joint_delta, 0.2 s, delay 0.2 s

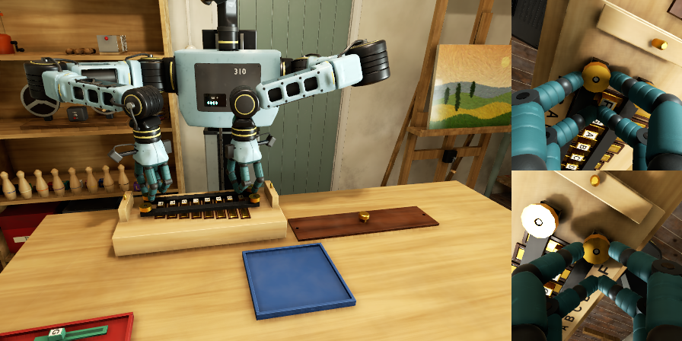R joints 94 56 -98 125 89 -85 -150, 384 -177 82, 0 0 -100, -78 -63 0, 19, tips 19 -18 131, 19 18 131, -19 6 127, -19 -4 127. L joints 105 27 -108 117 -83 74 118, 367 46 81, 0 0 -100, 86 52 0, 20, tips 19 18 130, 19 -19 131, -19 -5 126, -19 5 126. Torso joints 636. Base. Camera 1083 46 442, -92 4 -40, 4 100 1

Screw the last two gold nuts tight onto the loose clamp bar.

R496493503492500499595486t500522491i500467483m500481489r500518489 L503497498505502497407485t500480491i500532484m500517490r500483490 B500500500
